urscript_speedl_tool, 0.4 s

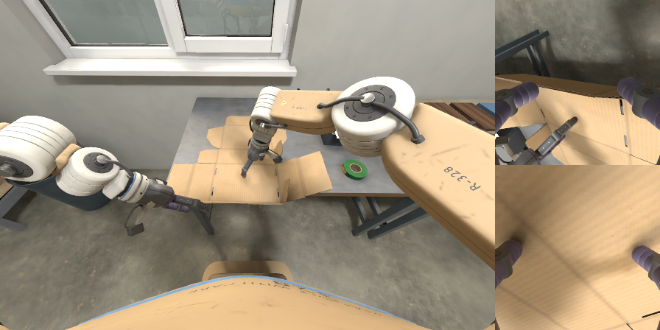R 24 519 397, -12 99 11, -63 0 -78, 94, tips 0 -55 146, 0 55 146. L -141 428 180, 56 82 6, -81 54 21, 65, tips 0 42 142, 0 -40 143. Base. Head 0 52. Camera 537, 0 79 61, 100 0 0

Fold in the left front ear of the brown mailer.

speedl(in_tool([0.004, 0.001, 0.011, 0.00, 0.00, 0.00]), a=5) # right
rq_move(67) # right
set_thumb([0.000, 0.000, 0.000]) # right
set_index([0.000, 0.000, 0.002]) # right
speedl(in_tool([-0.082, 0.094, 0.063, 0.16, -0.08, -0.27]), a=5) # left
rq_move(122) # left
set_thumb([0.000, 0.000, 0.000]) # left
set_index([0.000, 0.000, 0.000]) # left
set_base([0.000, 0.000, 0.000])
set_head([0.00, 0.00])
